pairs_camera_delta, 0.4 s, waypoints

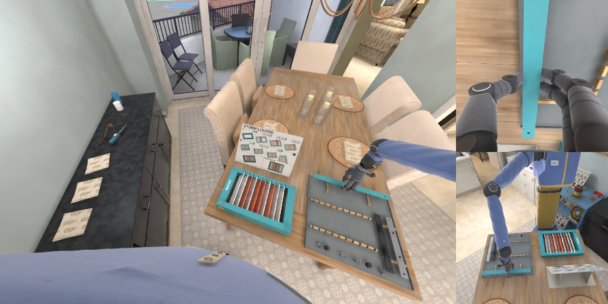R 771 210 1019, 1 65 76, -38 71 -60, 28, tips 0 -26 176, 15 24 178, -15 24 178. Base. Camera 975, -1 -65 -76

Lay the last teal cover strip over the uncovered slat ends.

position x=-26 y=-17 z=-66 rotation rx=-0.1 ry=+0.0 rz=+0.0 grip=-15 thumb thumb_x=+0 thumb_y=+21 thumb_z=-9 index index_x=+0 index_y=-17 index_z=-6 middle middle_x=+0 middle_y=-18 middle_z=-6 | base forward=+0 left=+0 turn_left=+0.0
